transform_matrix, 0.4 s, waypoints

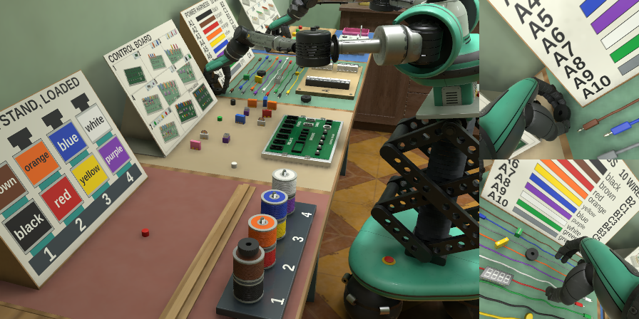R 642 -75 897, -1 -1 -100, 100 10 -1, 55, tips 15 12 124, 23 82 125, 6 82 125, -10 40 66, -21 39 60. L 726 225 818, 0 1 -100, -98 -22 0, 26, tips 15 -25 124, 24 -65 125, 6 -67 125, -10 -40 64, -21 -39 58. Base. Camera -153 1657 1436, 43 -77 -47, -88 -48 0
right matrix: -0.096 0.995 -0.011 0.642 0.995 0.096 -0.007 -0.075 -0.006 -0.012 -1.000 0.897; gripper: 0.055; thumb: 0.015 0.012 0.124; index: 0.023 0.082 0.125; middle: 0.006 0.082 0.125; ring: -0.010 0.040 0.066; little: -0.021 0.039 0.060
left matrix: 0.217 -0.976 0.000 0.726 -0.976 -0.217 0.015 0.225 -0.014 -0.004 -1.000 0.818; gripper: 0.026; thumb: 0.015 -0.025 0.124; index: 0.024 -0.065 0.125; middle: 0.006 -0.067 0.125; ring: -0.010 -0.040 0.064; little: -0.021 -0.039 0.058
base: 0.000 0.000 0.000

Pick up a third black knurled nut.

right matrix: -0.122 0.993 0.007 0.680 0.993 0.122 -0.006 -0.019 -0.007 0.006 -1.000 0.879; thumb: 0.015 0.011 0.124; middle: 0.006 0.081 0.125; little: -0.021 0.039 0.059
left matrix: 0.216 -0.976 -0.003 0.727 -0.976 -0.216 0.002 0.225 -0.002 0.003 -1.000 0.868; gripper: 0.011; thumb: 0.016 -0.038 0.121; index: 0.023 -0.057 0.123; middle: 0.006 -0.060 0.123; ring: -0.010 -0.040 0.059; little: -0.020 -0.040 0.054
